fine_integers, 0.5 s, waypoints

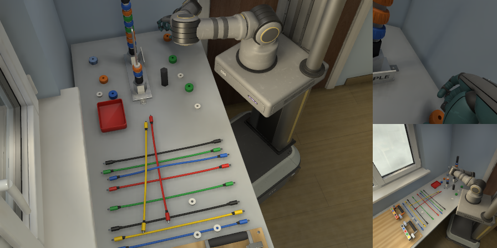R 167 -420 78, 21 2 -98, 8 -100 -1, 30, tips 13 10 91, 13 68 91, 5 36 62. Base. Camera 915 683 1344, -35 -45 -82, -79 61 0
16659,-41977,7811,-31082,-1159,-3309,2950,1286,1016,9064,1292,6814,9096,527,3639,6233,0,0,0

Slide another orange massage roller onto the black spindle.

11203,-45467,4801,-31296,-75,-2772,2909,1278,988,9044,1266,6827,9096,529,3643,6217,3,12,0
